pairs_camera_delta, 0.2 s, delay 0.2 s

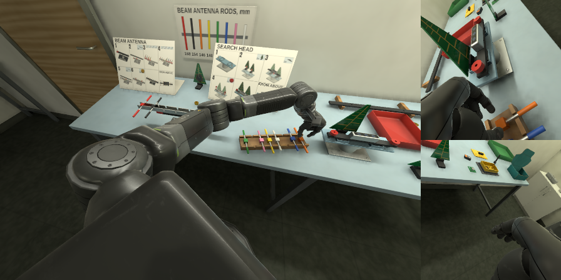R 555 355 69, 3 61 79, 92 -32 22, 96, tips 15 -12 123, 21 106 124, 4 106 125, -13 107 122, -28 104 102. L 416 -22 616, 3 62 78, -100 3 1, 13, tips 15 -27 125, 15 -67 126, 6 -43 74, -10 -40 66, -21 -39 60. Base. Head 45 50. Camera 542, -3 -62 -79

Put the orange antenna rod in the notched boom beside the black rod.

R: position x=+0 y=+0 z=+0 | L: position x=-2 y=+9 z=+13 grip=-4 thumb thumb_x=+0 thumb_y=-2 thumb_z=+0 index index_x=+0 index_y=+2 index_z=+0 middle middle_x=+0 middle_y=+0 middle_z=+0 ring ring_x=-1 ring_y=+0 ring_z=+0 little little_x=+1 little_y=+0 little_z=+0 | base forward=+0 left=+0 turn_left=+0.0
